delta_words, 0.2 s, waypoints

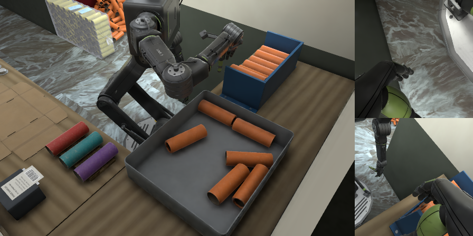R 179 687 1013, -7 100 1, 17 0 99, 80, tips 15 -1 124, 21 94 125, 4 94 125, -13 95 122, -28 96 107. L -11 1330 1525, -63 72 30, -74 -67 8, 96, tips 15 12 123, 21 -106 124, 4 -106 125, -13 -107 122, -28 -104 102. Base. Camera 1685, -1 71 70, 100 1 0

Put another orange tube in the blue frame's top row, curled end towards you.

R left 30 down 1 near 56 ccw 9 tipleft 2 close 1t500500500i500500500m500500500r500500500l501500500 L left 1 tipaway 0t500500500 B499500500
